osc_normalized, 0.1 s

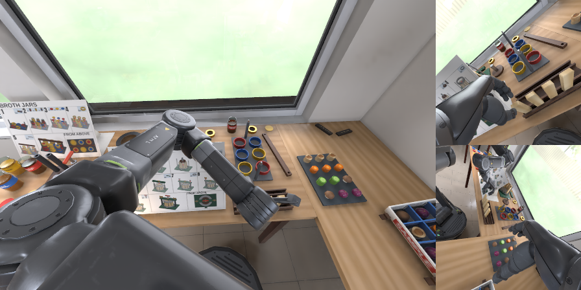R 447 -399 385, 0 0 -100, 17 99 0, 96, tips 15 -12 123, 21 106 124, 4 106 125, -13 107 122, -28 104 102. L 312 58 140, 0 0 -100, -85 -53 0, 24, tips 15 -27 125, 23 -66 126, 7 -66 125, -10 -40 66, -22 -39 59. Base. Head 27 48. Camera 63 34 684, 59 31 -75, 46 -89 0

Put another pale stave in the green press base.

[0.000, 0.000, 0.000, 0.000, 0.000, 0.000, -1.00, 0.000, 0.000, 0.000, 0.000, 0.000, 0.000, 0.000, 0.000, 0.000, 0.000, 0.000, 0.000, 0.000, 0.000, 0.000, 0.000, 0.001, -0.024, 0.000, 0.000, 0.000, 0.50, 0.000, 0.000, 0.000, 0.000, 0.000, 0.000, 0.000, 0.000, 0.000, 0.000, 0.000, 0.000, 0.000, 0.000, 0.000, 0.000, 0.000, 0.000, 0.000, 0.000]
